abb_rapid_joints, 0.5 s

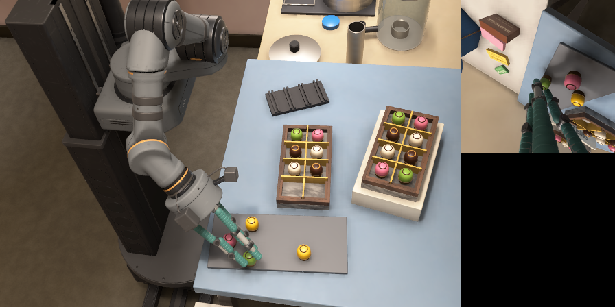R joints -17 109 36 109 58 50 -51, 384 -390 907, 63 -26 -73, -67 28 -68, 28. Torso joints 703. Base. Camera 571 -888 1947, -21 57 -80, 97 19 -12
MoveAbsJ [-16.9,109.1,35.7,109.5,57.9,49.7,-51.0], vmax, fine, tool0;
g_MoveTo 27.8;
Set_torso [703.3];
Set_base [0.0,0.0,0.0];

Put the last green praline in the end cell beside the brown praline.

MoveAbsJ [-19.8,107.7,24.3,115.3,54.7,49.1,-41.7], vmax, fine, tool0;
g_MoveTo 26.6;
Set_base [0.0,0.1,0.0];
